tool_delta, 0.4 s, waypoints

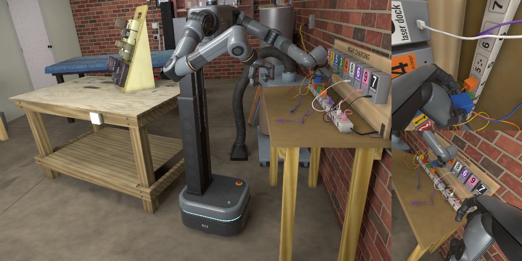R 251 298 1132, 9 99 14, 93 -14 35, 20, tips 17 21 108, 26 71 109, 6 44 74, -13 40 66. L 684 416 1618, -13 58 80, -93 -35 10, 25, tips 17 -24 123, 25 -66 125, 6 -65 125, -14 -42 57. Base. Camera 1438, -3 39 92, 100 8 0

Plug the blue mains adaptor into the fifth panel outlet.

R500500500t500500500i500500500m500500500r500500500 L527450492524509485485t505467488i498519493m500516493r500500500 B500500500
